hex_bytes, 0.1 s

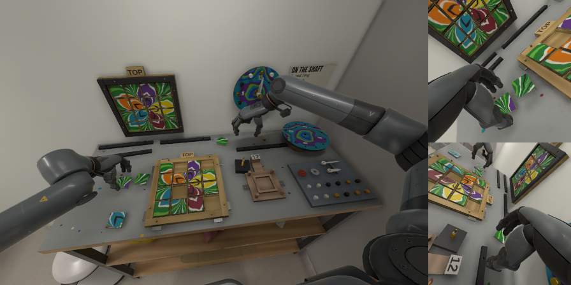R 133 422 503, 0 100 0, -98 0 20, 60, tips 17 8 124, 27 84 125, 6 84 125, -13 40 66. L -337 496 334, 0 100 -1, 0 -1 -100, 60, tips 16 -8 124, 27 -85 125, 6 -85 125, -13 -40 66. Base. Camera 547, 0 69 72, 100 0 0

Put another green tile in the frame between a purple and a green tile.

8008008008008008005FA8008008008008008008008008008008008007D27EF8158008008005F6800800800800800800800800800800800800800800800
